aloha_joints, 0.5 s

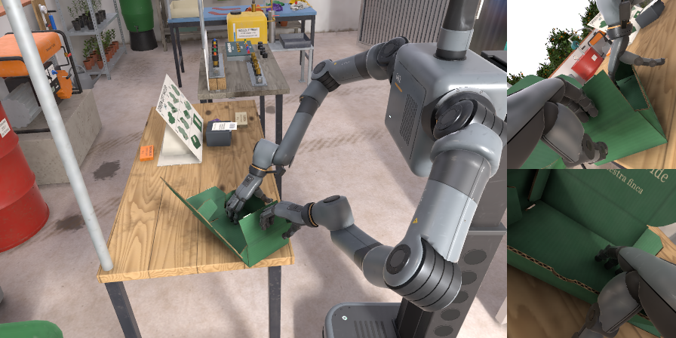R joints 44 56 -85 98 42 -28 39, 518 -143 817, -15 2 -99, 81 58 -11, 96, tips 17 -31 112, 31 123 112, 6 124 113, -20 124 110. L joints 35 59 -91 119 -37 -47 94, 435 42 911, 38 -11 -92, -76 54 -38, 41, tips 17 -18 123, 26 -74 125, 6 -76 125, -15 -76 121. Torso joints 772. Base. Camera 451 849 1655, 5 -83 -55, -100 -4 -3
[0.612, 1.030, -1.597, 2.068, -0.639, -0.814, 1.642, 0.42, 0.017, -0.018, 0.123, 0.026, -0.074, 0.125, 0.006, -0.076, 0.125, -0.015, -0.076, 0.121, 0.763, 0.985, -1.476, 1.710, 0.738, -0.481, 0.689, 1.00, 0.017, -0.031, 0.112, 0.031, 0.123, 0.112, 0.006, 0.124, 0.113, -0.020, 0.124, 0.110, 0.772, 0.000, 0.000, 0.000]

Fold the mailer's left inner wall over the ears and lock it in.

[0.609, 1.147, -1.609, 2.188, -0.656, -0.823, 1.647, 0.43, 0.017, -0.018, 0.123, 0.026, -0.075, 0.125, 0.006, -0.076, 0.125, -0.015, -0.076, 0.121, 0.823, 1.042, -1.482, 1.797, 0.811, -0.551, 0.677, 1.00, 0.017, -0.030, 0.112, 0.031, 0.123, 0.112, 0.006, 0.112, 0.118, -0.020, 0.124, 0.110, 0.771, 0.000, 0.000, 0.000]
